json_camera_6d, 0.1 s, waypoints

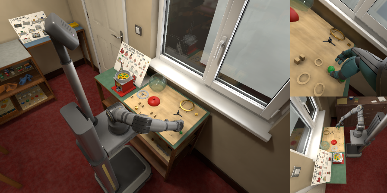R 239 227 1241, -14 56 82, 73 -50 47, 32, tips 13 17 105, 20 62 105, 5 62 106. Base. Camera 1920, 0 -68 -74
{"arm": {"position": [0.239, 0.227, 1.241], "rotation": [-0.672, -0.660, 0.335, 0.727, -0.505, 0.465], "gripper": 0.032, "thumb": [0.013, 0.017, 0.105], "index": [0.020, 0.062, 0.105], "middle": [0.005, 0.062, 0.106]}, "base": [0.000, 0.000, 0.000]}

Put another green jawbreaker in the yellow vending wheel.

{"arm": {"position": [0.237, 0.241, 1.260], "rotation": [-0.671, -0.663, 0.332, 0.727, -0.502, 0.469], "gripper": 0.032, "thumb": [0.013, 0.016, 0.105], "index": [0.020, 0.062, 0.105], "middle": [0.005, 0.062, 0.106]}, "base": [0.000, 0.000, 0.000]}
